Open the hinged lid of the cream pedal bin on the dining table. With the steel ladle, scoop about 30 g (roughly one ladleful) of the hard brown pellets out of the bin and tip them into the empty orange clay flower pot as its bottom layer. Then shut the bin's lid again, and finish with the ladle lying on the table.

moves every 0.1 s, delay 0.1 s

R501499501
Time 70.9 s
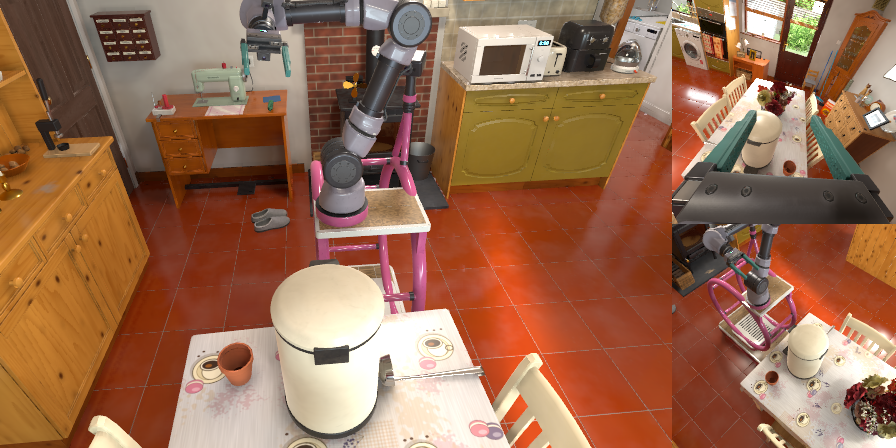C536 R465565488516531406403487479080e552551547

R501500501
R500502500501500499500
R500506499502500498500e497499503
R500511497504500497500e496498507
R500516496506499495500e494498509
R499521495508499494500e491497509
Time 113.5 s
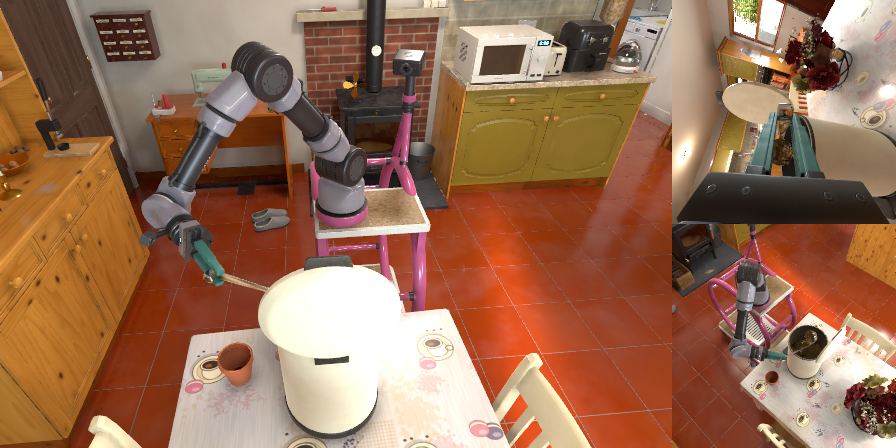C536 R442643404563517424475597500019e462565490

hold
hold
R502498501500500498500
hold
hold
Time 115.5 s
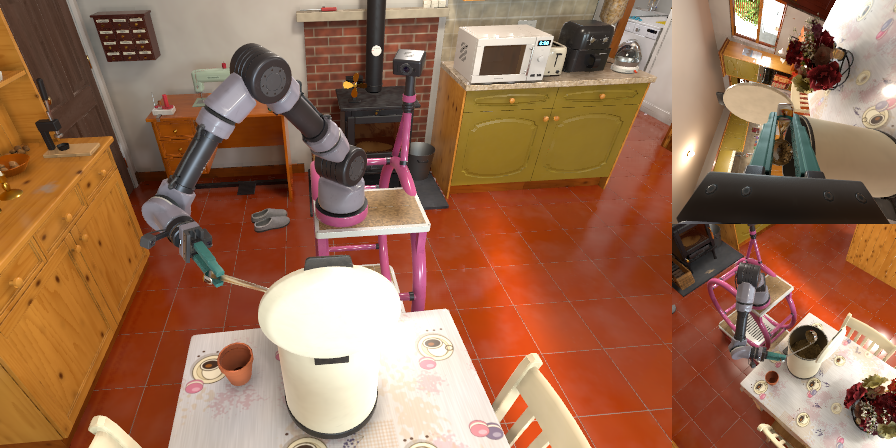C536 R442643404563516424476597500019e461566490

R504481503500501507500
R506469505500501511500
R507463506501502514500
R507458506501502516500
R508457506501502517500
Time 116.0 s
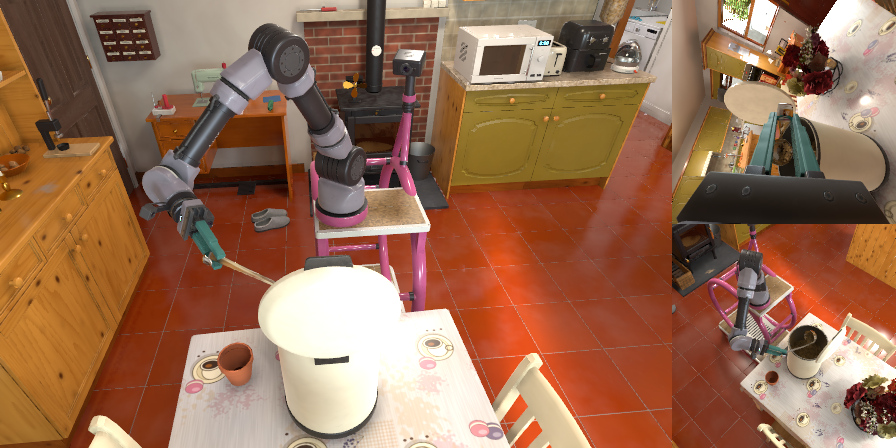C536 R444631405557529423457590502019e472557497

R507456506500502517500
R507457506500502516500
R506460505500502514500
R505465505500502513500
R504474504500502510500
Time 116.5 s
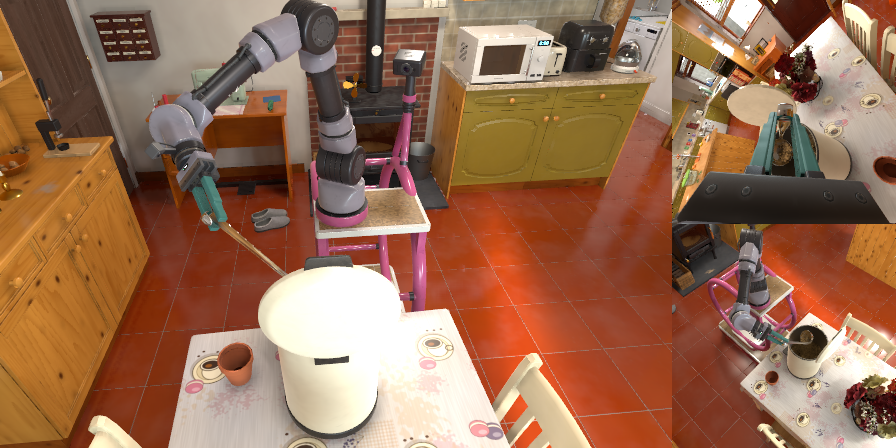C536 R447610408542546422432573506019e488546515

R504482503500501506500
R503490502
hold
hold
hold
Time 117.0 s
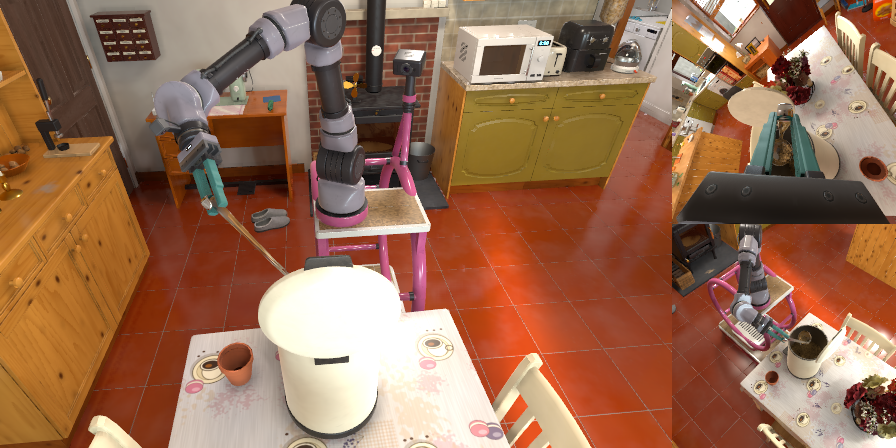C536 R448604408537550422426567507019e493544521

R501498501500500500500
hold
hold
hold
hold
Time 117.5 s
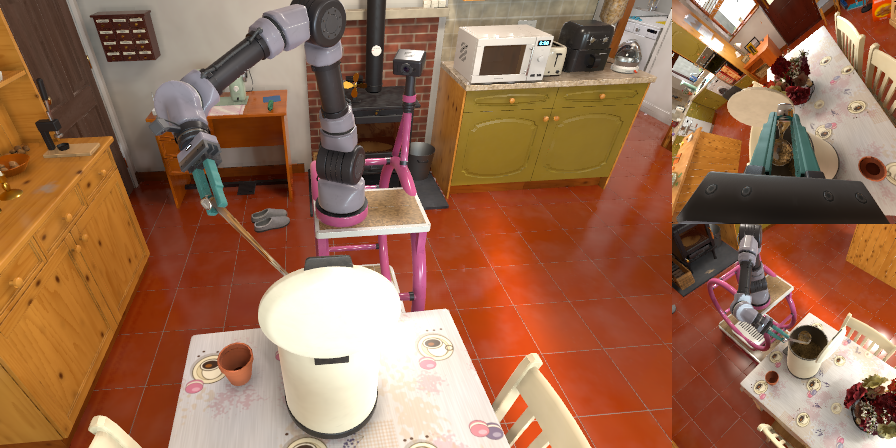C536 R448604408537550422425566507019e493544521

hold
hold
hold
hold
hold
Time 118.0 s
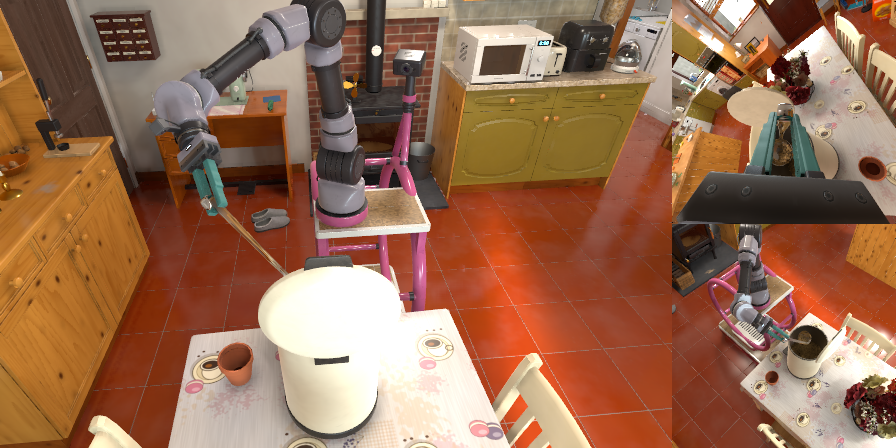C536 R448604408537550422425566507019e493544521

hold
hold
hold
hold
hold
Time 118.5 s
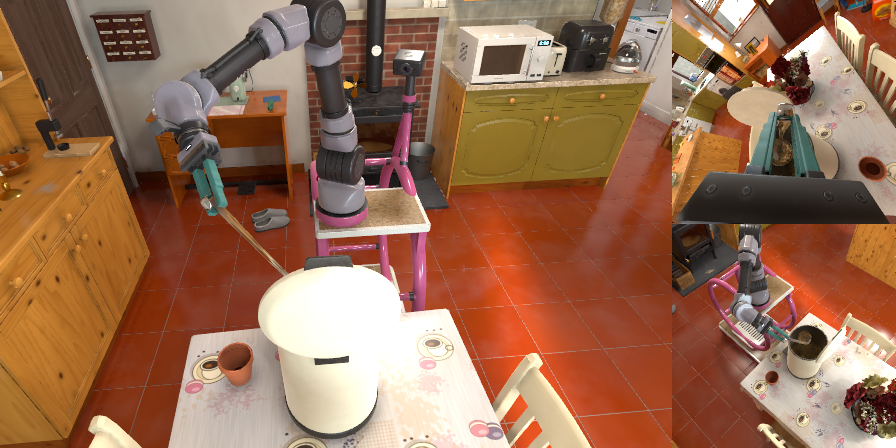C536 R448604408537550422425566507019e493544521

hold
hold
hold
hold
hold
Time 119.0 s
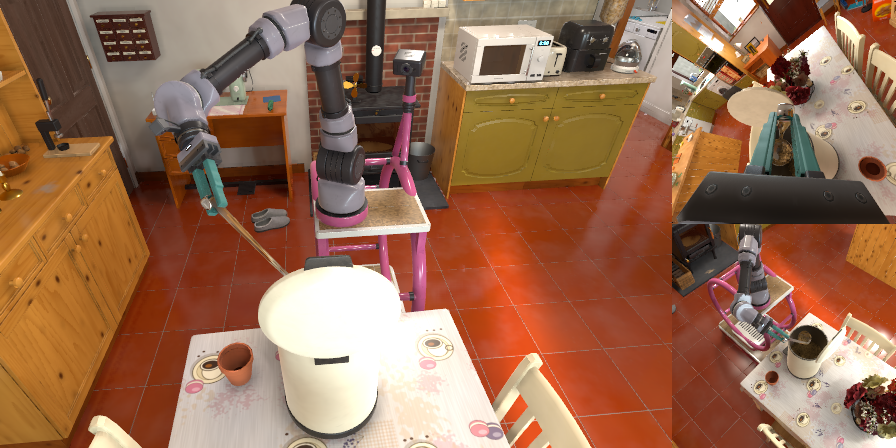C536 R448604408537550422425566507019e493544521

hold
hold
hold
hold
hold
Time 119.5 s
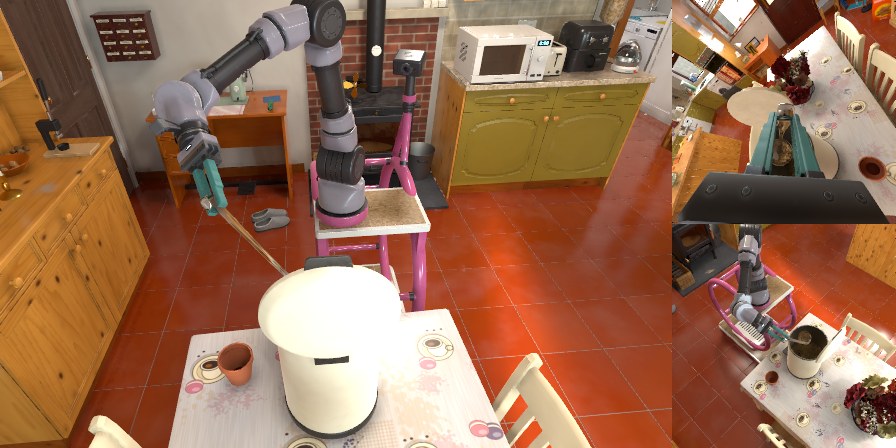C536 R448604408537550422425566507019e493544521

hold
hold
hold
hold
hold
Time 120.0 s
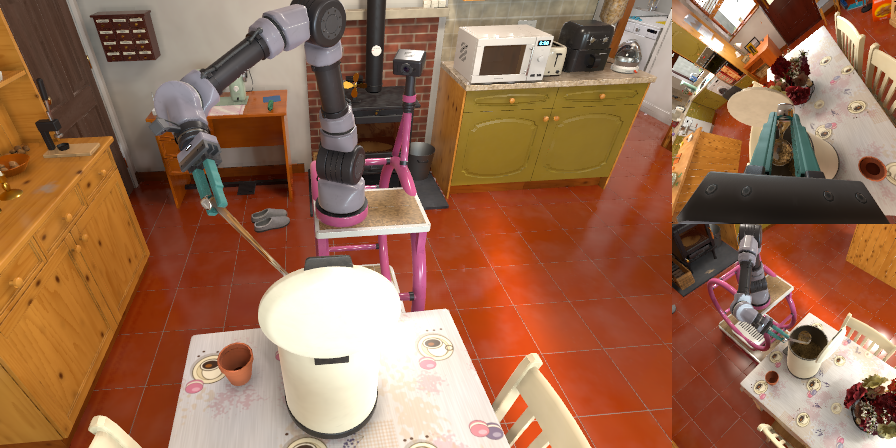C536 R448604408537550422425566507019e493544521

hold
hold
hold
hold
hold
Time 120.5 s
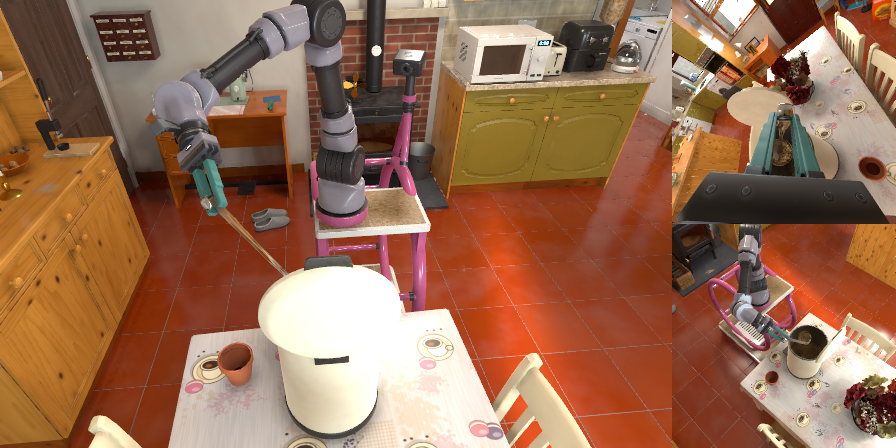C536 R448604408537550422425566507019e493544521

hold
hold
hold
hold
hold
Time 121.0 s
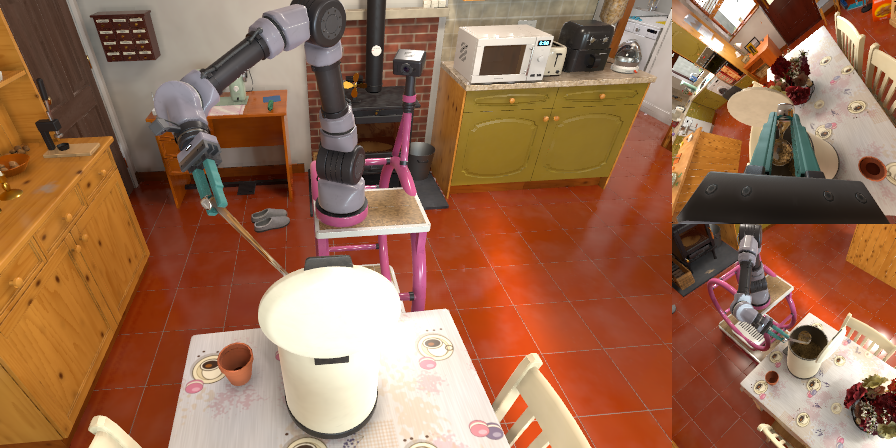C536 R448604408537550422425566507019e493544521

hold
hold
hold
hold
hold
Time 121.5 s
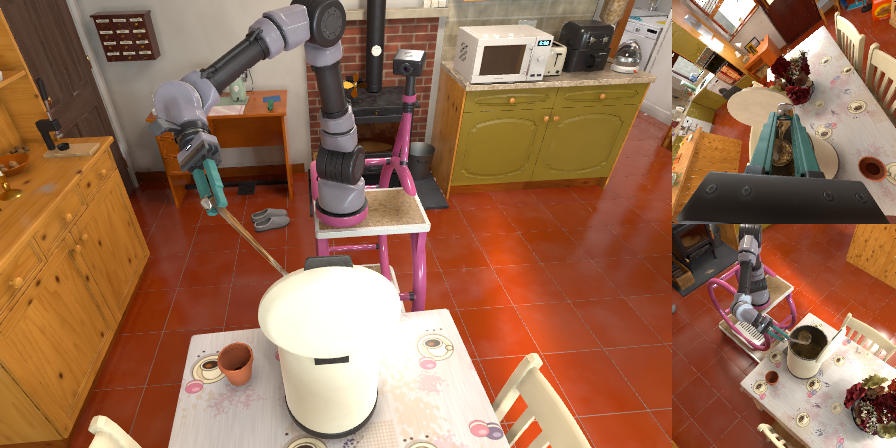C536 R448604408537550422425566507019e493544521

hold
hold
R491499503
R478500504499499499500
R463501506499498498500
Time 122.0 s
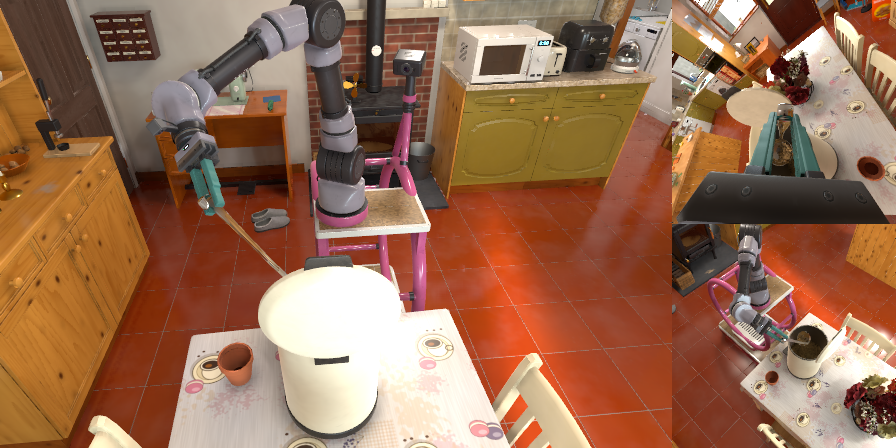C536 R445604409537550422425566507019e492544521

R454501507500497497500
R448501508500497497500
R447502507499497497500
R447505508499498497500
R450512508499499497500
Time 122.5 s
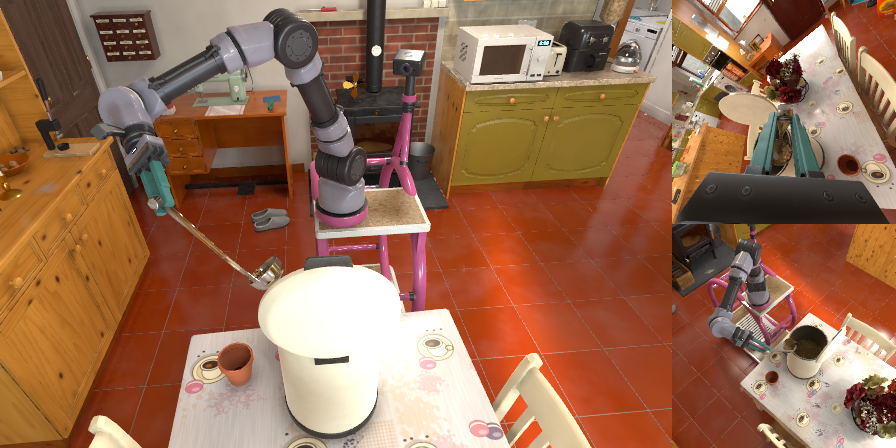C536 R419606412544548424428569502019e477551507

R458524508499500497500
R466536508
R477545507499502498500
R486549507500503498500e481513494
R492552507500504498500
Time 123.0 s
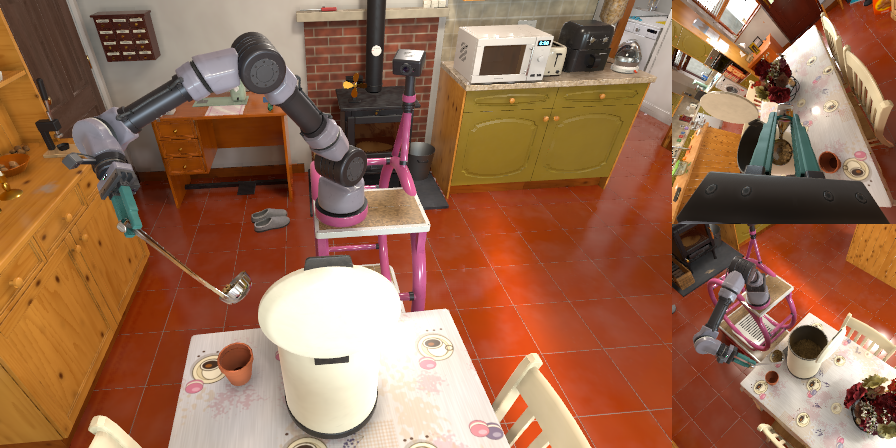C536 R400624416544546423430572502019e459562499

R494553507500503498500
R494554507500503499500
R493553507501503499500
R494552507501503498500
R494553507500504498500
